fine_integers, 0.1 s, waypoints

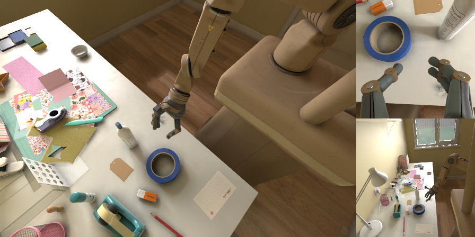R 222 384 76, -4 59 -81, 100 7 0, 39, tips 0 -27 122, 10 26 123, -10 26 123. Camera 44 501 543, 33 -35 -88, -72 -70 1
22249,38448,7581,-17846,-19139,-5854,3940,0,-2745,12211,967,2635,12295,-967,2635,12295

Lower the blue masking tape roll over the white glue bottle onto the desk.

22204,38487,7612,-17713,-19099,-5987,3918,0,-2702,12195,967,2662,12278,-967,2662,12278
